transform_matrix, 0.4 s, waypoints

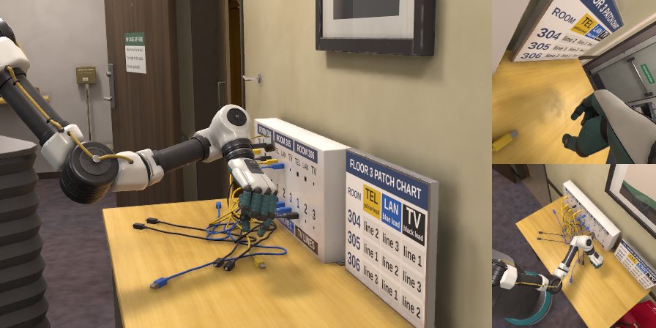R 356 -578 111, -23 2 -97, -8 -100 0, 16, tips 15 25 125, 15 69 125, 7 44 74, -10 40 66, -21 39 59. Base. Camera -567 -1503 496, 69 70 -19, 71 -70 -2
matrix: 0.970 -0.080 -0.228 0.356 -0.077 -0.997 0.018 -0.578 -0.229 0.000 -0.974 0.111; gripper: 0.016; thumb: 0.015 0.025 0.125; index: 0.015 0.069 0.125; middle: 0.007 0.044 0.074; ring: -0.010 0.040 0.066; little: -0.021 0.039 0.059
base: 0.000 0.000 0.000

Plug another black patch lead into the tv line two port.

matrix: 0.820 0.258 -0.512 0.366 0.216 -0.966 -0.140 -0.533 -0.530 0.004 -0.848 0.086; thumb: 0.015 0.025 0.124; middle: 0.007 0.043 0.074
